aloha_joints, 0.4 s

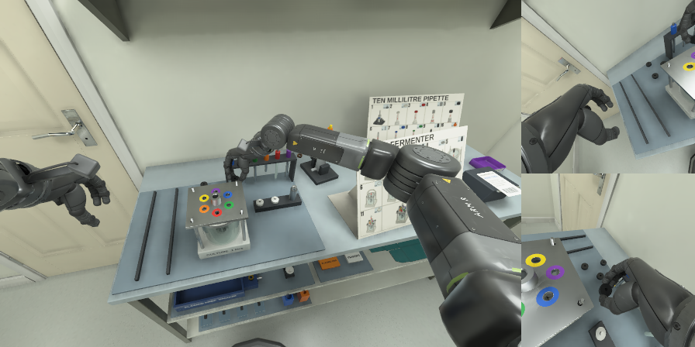R joints 81 32 -82 83 -97 51 -161, 561 -46 947, -14 20 -97, 81 58 0, 20, tips 15 30 124, 23 65 125, 6 65 125, -10 42 56, -22 41 51. L joints 76 65 -57 131 62 -93 64, 415 254 1056, 0 0 -100, -100 -8 0, 40, tips 15 -19 125, 24 -74 126, 6 -75 126, -10 -40 66, -21 -39 59. Torso joints 307. Base. Head -13 41. Camera 89 -17 1404, 71 -16 -68, -22 -98 1
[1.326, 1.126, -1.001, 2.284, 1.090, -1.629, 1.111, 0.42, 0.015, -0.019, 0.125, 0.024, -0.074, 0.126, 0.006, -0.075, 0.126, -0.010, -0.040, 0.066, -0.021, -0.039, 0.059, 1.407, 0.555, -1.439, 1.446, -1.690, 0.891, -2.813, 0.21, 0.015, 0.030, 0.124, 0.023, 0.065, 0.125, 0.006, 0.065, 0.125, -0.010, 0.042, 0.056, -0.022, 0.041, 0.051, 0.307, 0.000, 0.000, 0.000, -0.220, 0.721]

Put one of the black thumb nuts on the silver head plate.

[1.335, 1.127, -1.008, 2.285, 1.093, -1.628, 1.113, 0.42, 0.015, -0.019, 0.125, 0.024, -0.075, 0.126, 0.006, -0.075, 0.126, -0.010, -0.040, 0.066, -0.021, -0.039, 0.059, 1.540, 0.624, -1.414, 1.598, -1.577, 1.008, -2.794, 0.05, 0.016, 0.038, 0.122, 0.023, 0.060, 0.124, 0.006, 0.062, 0.124, -0.010, 0.043, 0.056, -0.021, 0.041, 0.051, 0.307, 0.000, 0.000, 0.000, -0.217, 0.721]
